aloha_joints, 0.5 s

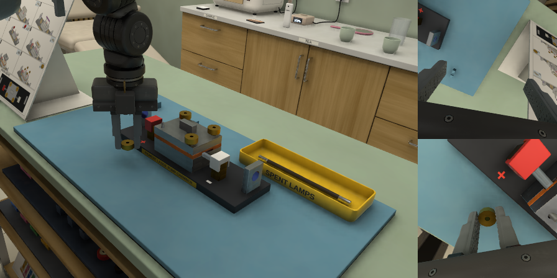R joints 110 13 -126 100 -56 14 -44, 526 -134 906, 0 0 -100, 63 -78 0, 24. L joints 121 -7 -128 53 -76 49 146, 626 70 1098, 0 0 -100, 0 100 0, 110. Torso joints 711. Camera 50 -554 1258, 78 40 -48, 49 -87 7
[2.107, -0.123, -2.226, 0.929, -1.330, 0.847, 2.546, 1.00, 1.919, 0.221, -2.200, 1.738, -0.978, 0.248, -0.769, 0.21, 0.711]

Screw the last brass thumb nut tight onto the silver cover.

[2.106, -0.125, -2.229, 0.926, -1.330, 0.849, 2.544, 1.00, 2.047, 0.256, -2.224, 1.693, -0.997, 0.396, -1.936, 0.12, 0.712]
